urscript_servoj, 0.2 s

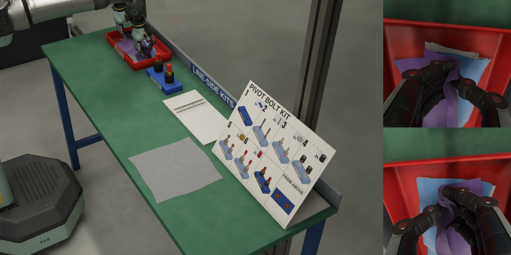R joints 94 10 -118 62 -61 8 -34, 685 -104 42, 17 0 -99, -99 2 -17, 0, tips 0 -8 143, 23 2 144, 0 9 148, -23 -1 144. L joints 96 6 -122 62 -59 11 -31, 681 77 45, 17 0 -99, 99 -1 17, 0, tips 0 14 143, 23 3 144, 0 -4 147, -23 1 144. Torso joints 742. Base. Camera -161 -1881 1224, 40 65 -64, 85 -52 0
servoj([1.6350, 0.1821, -2.0587, 1.0777, -1.0658, 0.1341, -0.5915]) # right
rq_move(255) # right
set_thumb([0.000, -0.008, 0.143]) # right
set_index([0.023, 0.002, 0.144]) # right
set_middle([0.000, 0.009, 0.148]) # right
set_ring([-0.023, -0.001, 0.144]) # right
servoj([1.6718, 0.1085, -2.1348, 1.0781, -1.0257, 0.1882, -0.5348]) # left
rq_move(254) # left
set_thumb([0.000, 0.014, 0.143]) # left
set_index([0.023, 0.003, 0.144]) # left
set_middle([0.000, -0.004, 0.147]) # left
set_ring([-0.023, 0.001, 0.144]) # left
set_torso([0.742])
set_base([0.000, 0.000, 0.0000])

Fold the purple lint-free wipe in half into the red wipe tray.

servoj([1.6301, 0.1635, -2.0645, 1.0347, -1.0648, 0.1515, -0.6098]) # right
rq_move(203) # right
set_thumb([0.000, -0.024, 0.145]) # right
set_index([0.023, 0.021, 0.147]) # right
set_middle([0.000, 0.022, 0.147]) # right
set_ring([-0.023, 0.018, 0.146]) # right
servoj([1.6724, 0.1149, -2.1317, 1.0898, -1.0195, 0.1783, -0.5299]) # left
rq_move(203) # left
set_thumb([0.000, 0.024, 0.145]) # left
set_index([0.023, -0.022, 0.147]) # left
set_middle([0.000, -0.022, 0.147]) # left
set_ring([-0.023, -0.020, 0.147]) # left
set_base([0.000, 0.000, 0.0002])
